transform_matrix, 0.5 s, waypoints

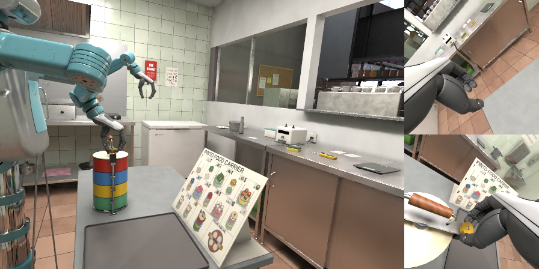R 378 -147 1055, 0 1 -100, 94 -35 -1, 21, tips 13 26 124, 24 62 125, 7 62 125. L 598 251 1257, 0 0 -100, -100 0 0, 28, tips 15 -25 125, 21 -68 126, 4 -69 125. Base. Camera 273 -1104 1279, 45 88 -16, 89 -45 6
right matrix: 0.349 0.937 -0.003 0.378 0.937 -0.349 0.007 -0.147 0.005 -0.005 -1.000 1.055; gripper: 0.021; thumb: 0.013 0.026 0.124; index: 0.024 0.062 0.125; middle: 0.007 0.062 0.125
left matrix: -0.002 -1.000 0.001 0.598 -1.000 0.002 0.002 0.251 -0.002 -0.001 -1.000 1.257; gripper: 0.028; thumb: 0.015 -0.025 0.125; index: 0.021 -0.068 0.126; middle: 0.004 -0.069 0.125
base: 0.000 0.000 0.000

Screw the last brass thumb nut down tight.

right matrix: 0.912 0.409 -0.003 0.378 0.410 -0.912 0.004 -0.146 -0.001 -0.004 -1.000 1.056; gripper: 0.004; thumb: 0.018 0.043 0.120; index: 0.023 0.056 0.123; middle: 0.006 0.052 0.121
left matrix: -0.002 -1.000 0.001 0.598 -1.000 0.002 0.001 0.250 -0.001 -0.001 -1.000 1.258
